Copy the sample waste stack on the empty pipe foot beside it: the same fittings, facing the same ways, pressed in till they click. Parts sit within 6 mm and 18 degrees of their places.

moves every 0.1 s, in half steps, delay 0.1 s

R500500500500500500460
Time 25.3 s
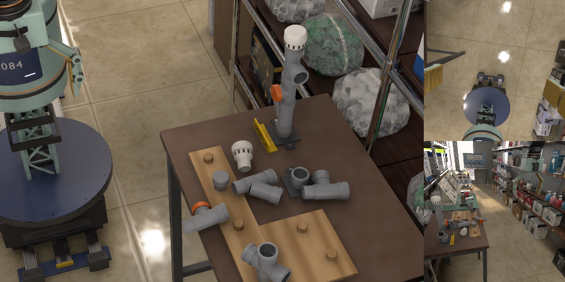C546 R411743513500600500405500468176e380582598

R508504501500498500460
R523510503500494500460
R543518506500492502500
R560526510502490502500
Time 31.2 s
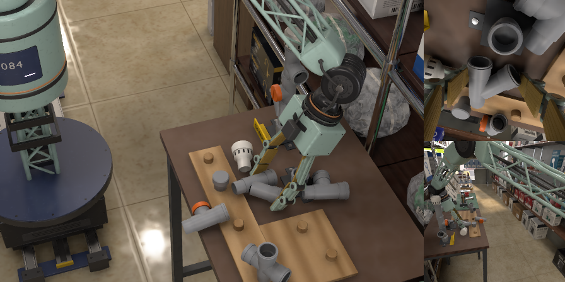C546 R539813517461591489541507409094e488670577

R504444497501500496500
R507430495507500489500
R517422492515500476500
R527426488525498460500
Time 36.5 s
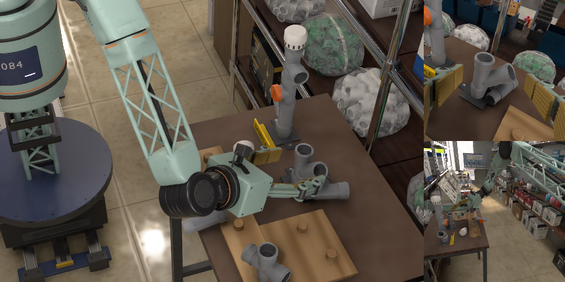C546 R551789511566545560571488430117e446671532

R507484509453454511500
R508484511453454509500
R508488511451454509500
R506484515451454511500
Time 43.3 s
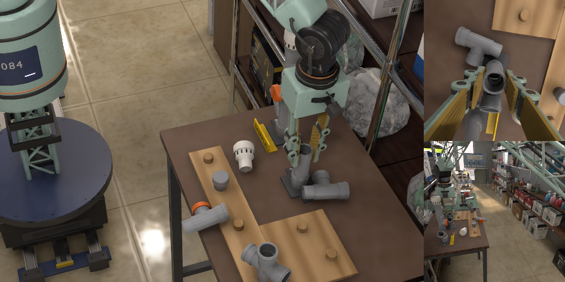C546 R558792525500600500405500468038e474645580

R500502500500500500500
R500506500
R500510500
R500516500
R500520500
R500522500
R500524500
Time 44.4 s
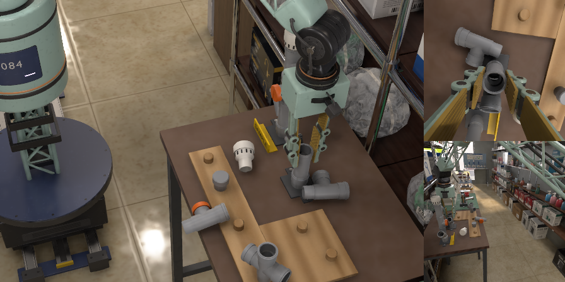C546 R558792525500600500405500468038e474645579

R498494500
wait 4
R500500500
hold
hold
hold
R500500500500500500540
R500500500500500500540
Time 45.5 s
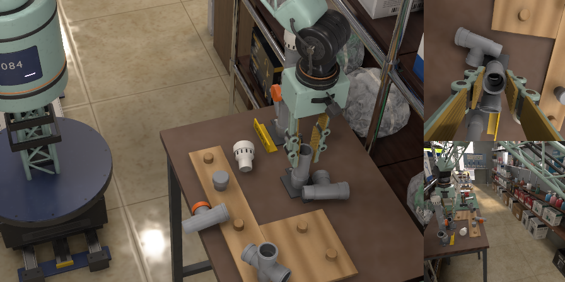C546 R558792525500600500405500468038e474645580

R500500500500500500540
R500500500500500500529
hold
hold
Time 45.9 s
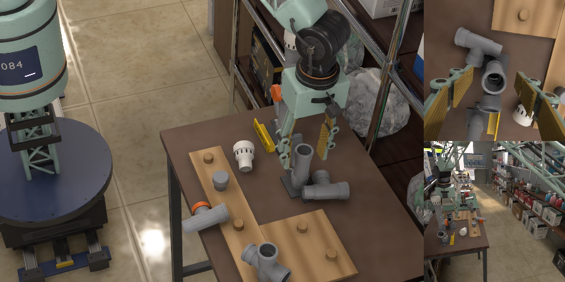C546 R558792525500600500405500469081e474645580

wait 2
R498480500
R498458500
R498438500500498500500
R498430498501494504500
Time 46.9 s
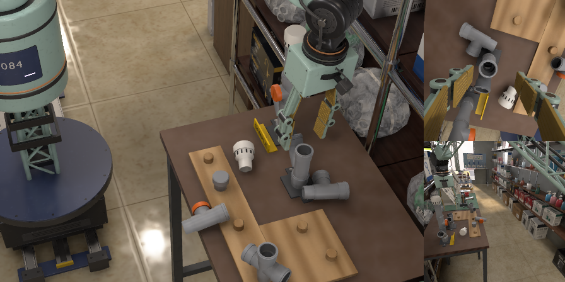C546 R555774523494600502411496455081e472641580

R460508459516438540500
R456516462516438540500
R452528460514436540500
R446538459514436540500
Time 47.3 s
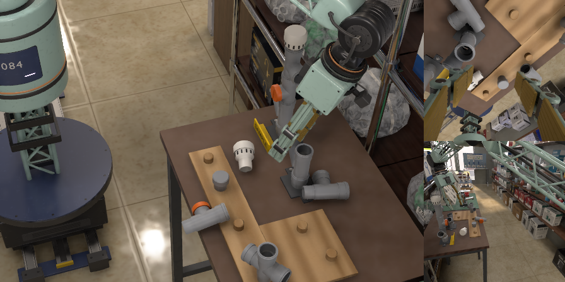C546 R546772514464593505449485415081e481662573

R438548460514438540500
R428558462512438539500
R423570467509442535500
R421576471508452529500
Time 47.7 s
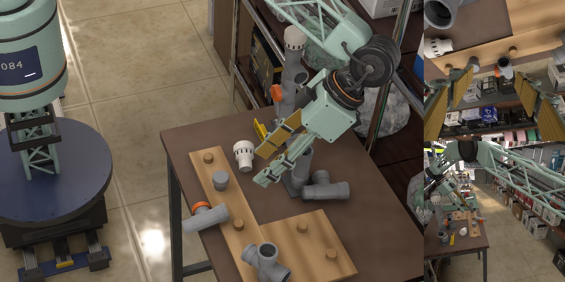C546 R532782505441581493497490401081e488675572

R428576476505466521500
R437566485502476514500
R454548492501484508500
R469534494501490504500
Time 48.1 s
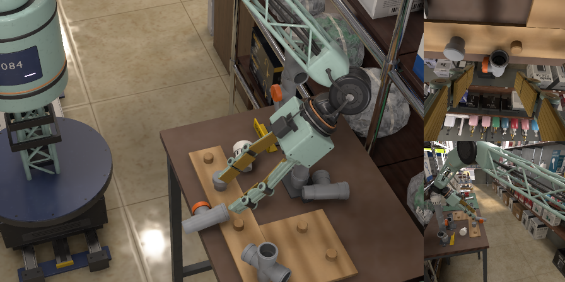C546 R516798501432571480525497403081e488676572

R483520496500494502500
hold
hold
hold
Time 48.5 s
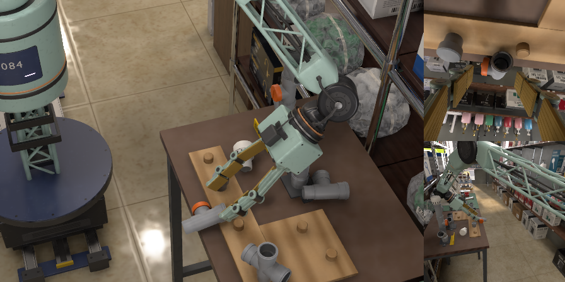C546 R512802500432569477531498405081e488676572

R481522495493502497500
R462542489489504495500
R460544486
R470532488498500498500
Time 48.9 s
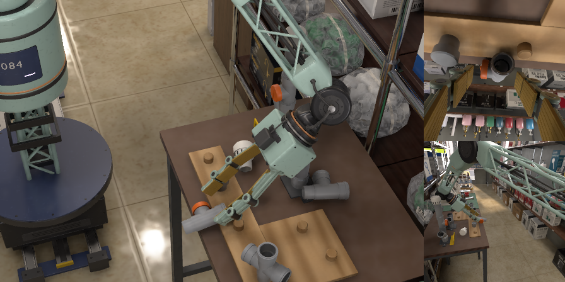C546 R508807499433569475529494404081e487675571

R477522493
R485516494
R493508497
R498502498
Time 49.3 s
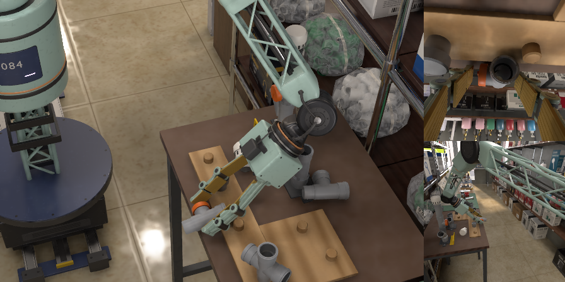C546 R503812497433569474529493405081e486676569

hold
hold
R500500500500500500460
R500500500500500500460
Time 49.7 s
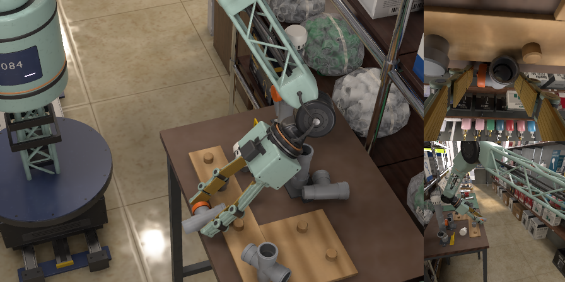C546 R502813497433570474529493405081e486676569

R500500500500500500460
R500500500500500500460
R500500500500500500460
R500500500500500500490
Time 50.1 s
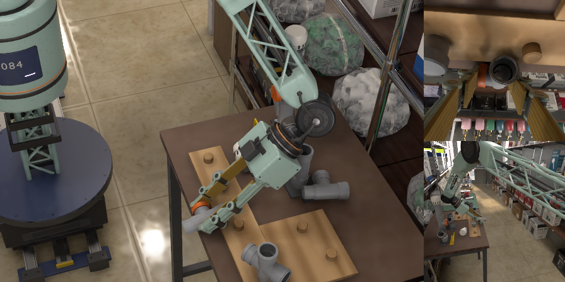C546 R502813497433570474529493405056e486676569

R500500500500500500490
R500500500500500500490
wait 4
R500486500
R500468502
R503450506504500499500
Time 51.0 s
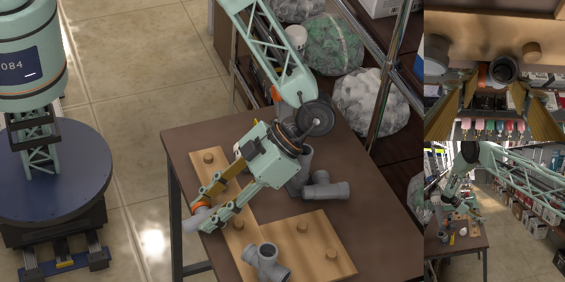C546 R502812497433569474529493405056e485675569

R510438511510498501500
R526424525522494501500
R544418536535488501500
R555420543548482499500
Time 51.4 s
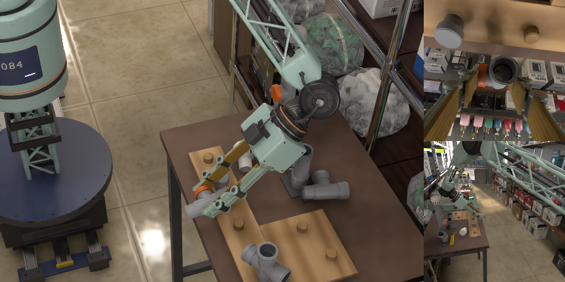C546 R505798500434572478532500405056e483666571

R561428542558478496500
R562438538561474491500
R561450534561472487500
R559460528560468481500
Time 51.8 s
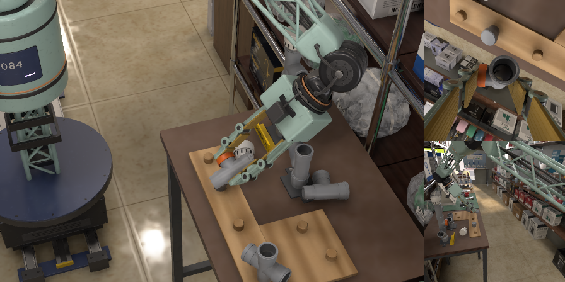C546 R516783508439579493547529417056e481662572

R554468525557466478500
R554472525557464472500
R556476522554462468500
R553480519550460467500
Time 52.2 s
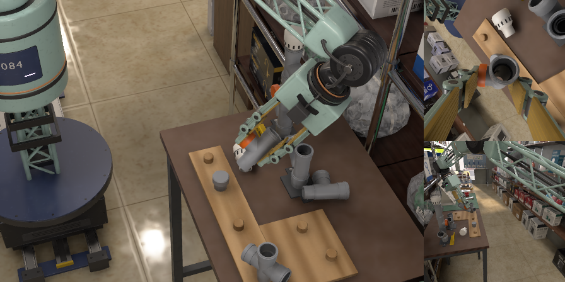C546 R531774514452586517575550456056e480666567

R553484519547460463500
R555486518543460462500
R557490516539460460500
R557498516535460461500
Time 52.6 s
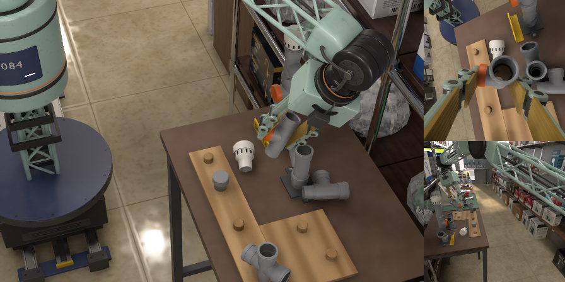C546 R543769518467589533594535499056e479672562

R557504514533464461500
R544514510524474470500
R529522506517482479500
R515518504508492489500
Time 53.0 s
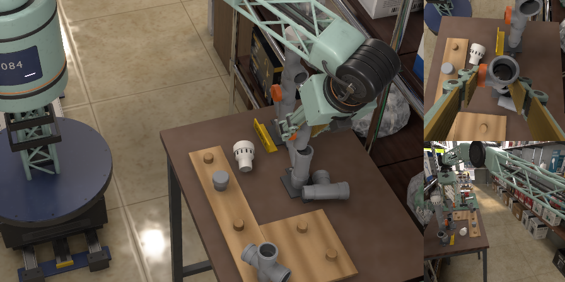C546 R553768521479588543595509528056e480682558

hold
hold
R500500500500500498500
hold
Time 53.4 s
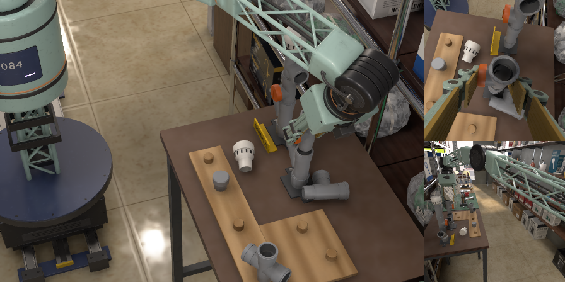C546 R556771521482586547594501534056e480685556

R500500500
hold
R502504500500498500500
R502510500
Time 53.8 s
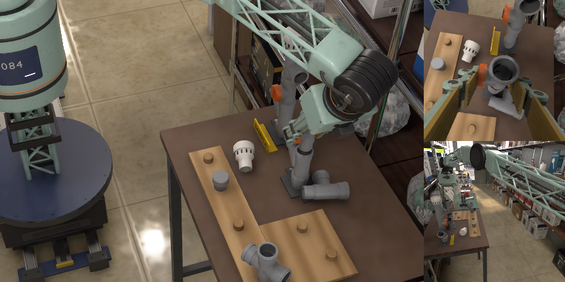C546 R556771522483587547594500534056e480684556

R500512500500498502500
R498512500
R500512500
R500512500
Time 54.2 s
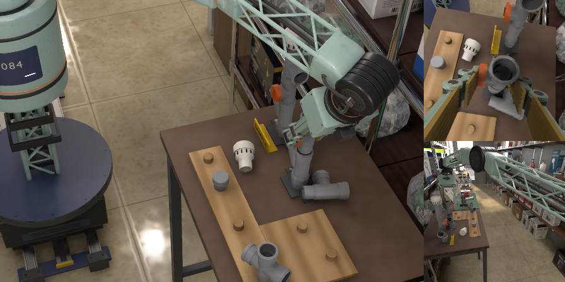C546 R556773521482587547594501535056e481687556

R500510500
R500512498
R500512498
R502510498
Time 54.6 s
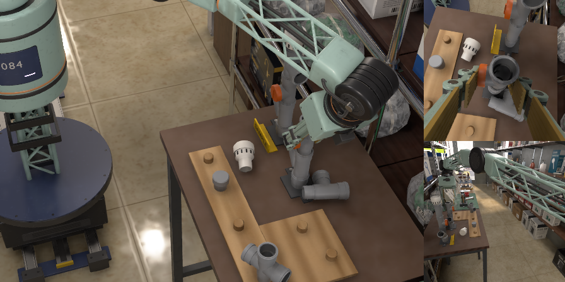C546 R556776522481586547594501535056e481688556

R502510498
R500512498
R500510498
hold
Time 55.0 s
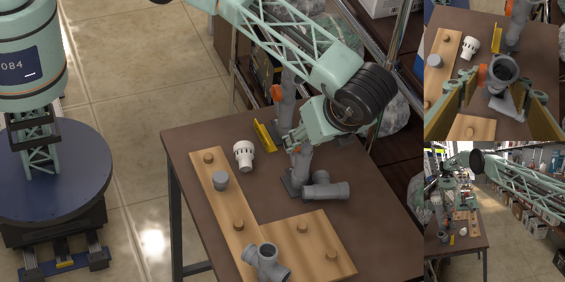C546 R556779522481586547594501535056e481689556

hold
hold
R500506498
R500510500
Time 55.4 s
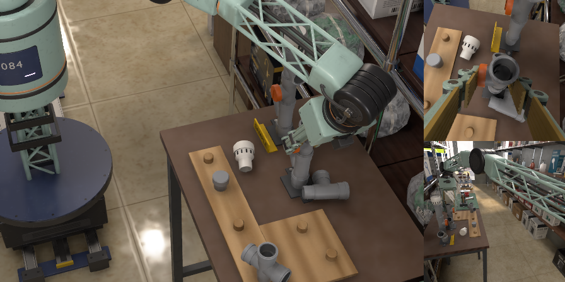C546 R556779522482586547594501535056e481689556

R500512500
R500514500
R500516500
R500518500
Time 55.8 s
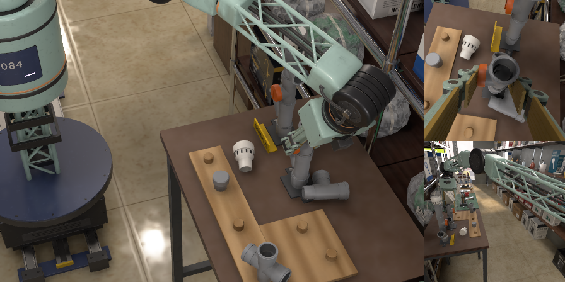C546 R556780522482586547594500535056e481689556

hold
hold
R500520500
R500522502
R500524502
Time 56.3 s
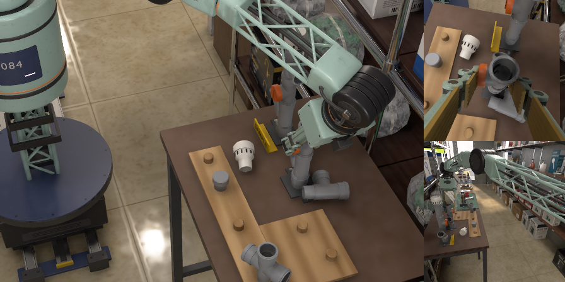C546 R556780522482586548594500535056e481690555

hold
hold
R500508498
R501496496
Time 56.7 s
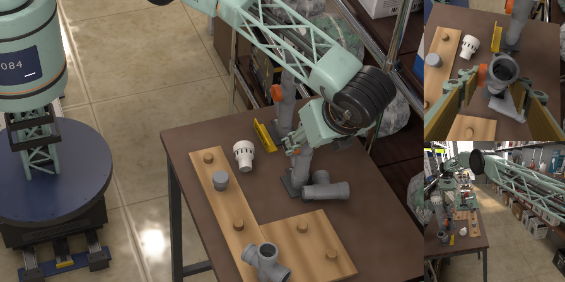C546 R556780522482586548594500535056e481690556

R501494496
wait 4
R500500500500500500500
hold
hold
hold
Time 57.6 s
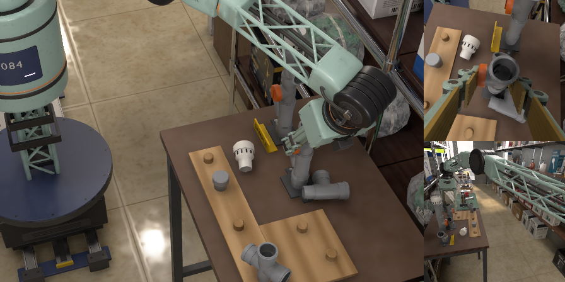C546 R556780522481586548594501535056e481690556

R500500498500500500538
hold
hold
R500500500
hold
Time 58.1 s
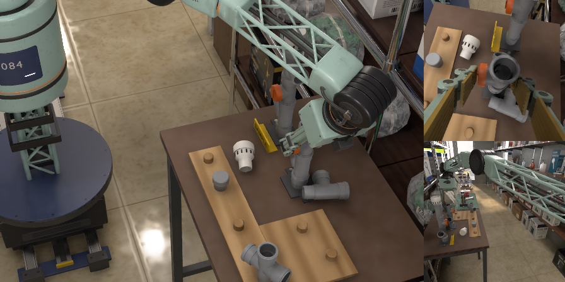C546 R556780522481586548594501535073e481690555

hold
hold
hold
R500480498498500498500
R502458498
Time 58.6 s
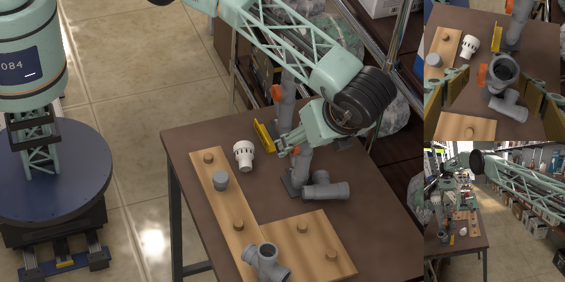C546 R556780522481586548594501535094e481690556

R500436500498502500500
R503428504496506503500
R507410519493518505500
R515400532487532508500
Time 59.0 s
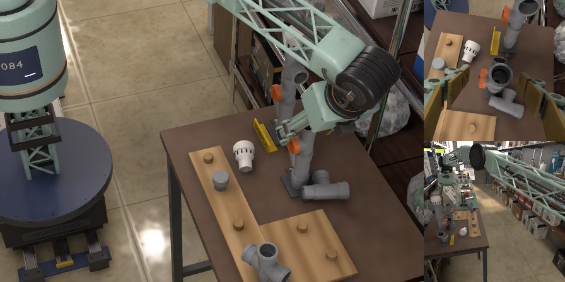C546 R556768522482587546594501533094e480683557

R517416534481546511500
R516442528475556512500
R515468518474562514500
R516488514470566514500
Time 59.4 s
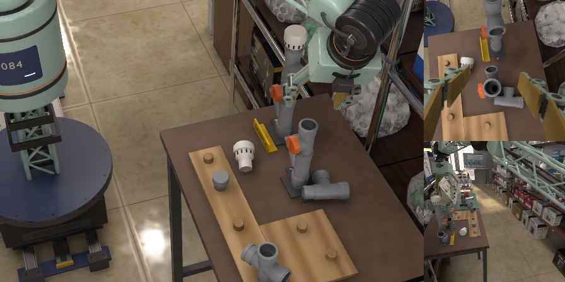C546 R560751528489592539599512499094e475659567

R519512505470568514500
R516522502470568514500
R517538493469566512500
R521552491469564512500
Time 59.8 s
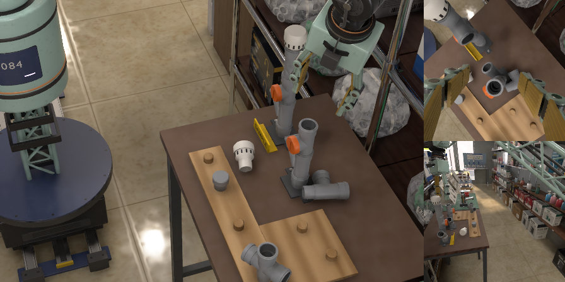C546 R563752530494597523583518447094e474647577

R524564486470562514500
R530584482470562514500
R533600477469558512500
R533608477475548512500
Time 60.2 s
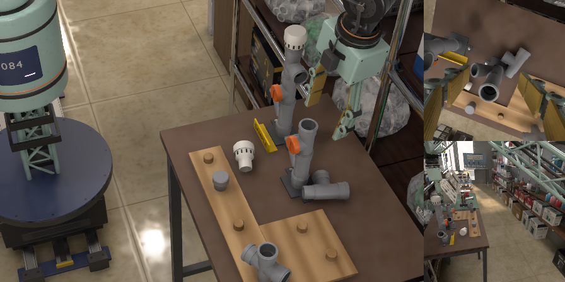C546 R568766527489599507544511411094e480652581

R533608477479538509500
R527600478484526504500
R518580485490516501500
R508560489492508501500
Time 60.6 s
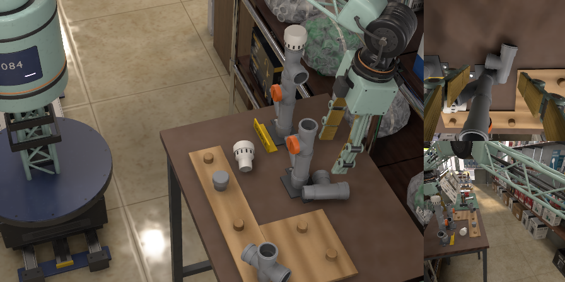C546 R575788522481598498514500401094e492673580

R503542493494504499500
R502518498
R500504498
hold
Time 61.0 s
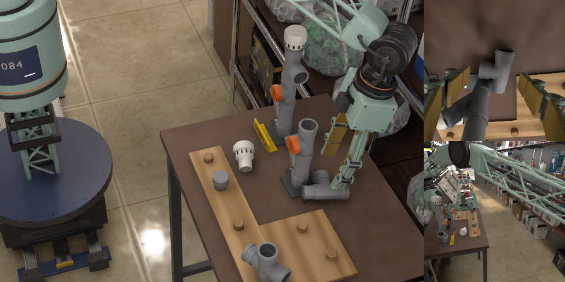C546 R576797521480598495510497401094e494680580

R500500498500500500500
R500498500
hold
R498510500
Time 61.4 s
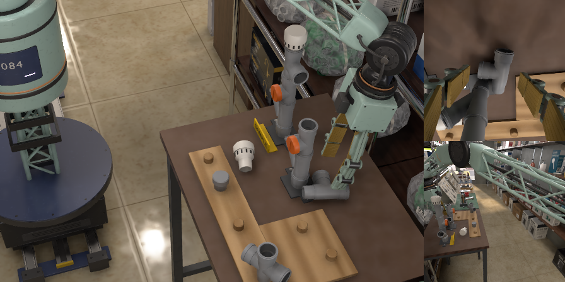C546 R576798521481598495510497401094e494679580

R493538497
R489558495
R489558495
R492544499
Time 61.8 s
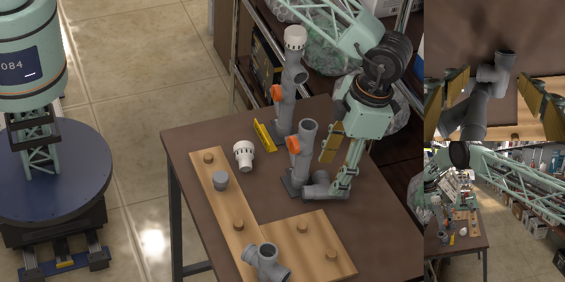C546 R575805520480598495510497401094e495682579

R496528499
R496516499
R498508500
hold
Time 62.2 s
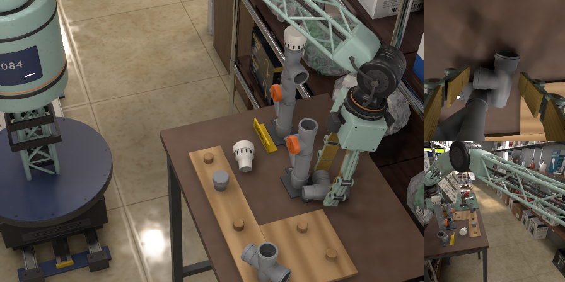C546 R574812520480598495510497401094e495684578

hold
hold
R500500500500500500460
R500500500500500500460
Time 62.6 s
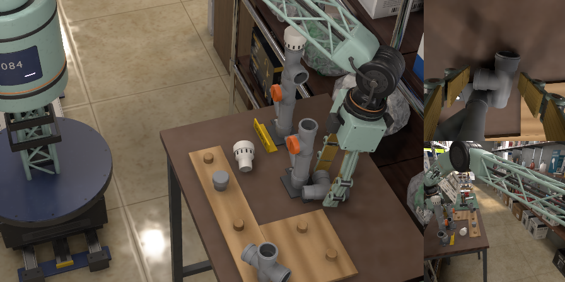C546 R574812520481598495510497401094e495684578

R500500500500500500460
R500500500500500500460
R500500500500500500460
R500500498500500498490
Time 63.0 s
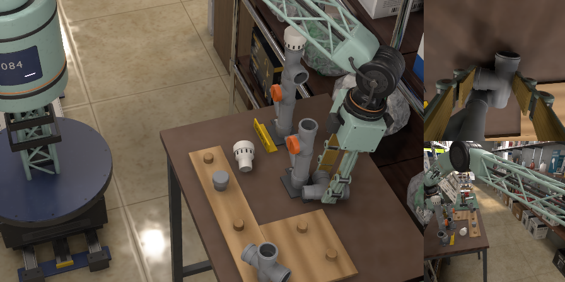C546 R573812520480598495510497401069e495684578

R500500500500500500490
R500500500500500500490
hold
hold
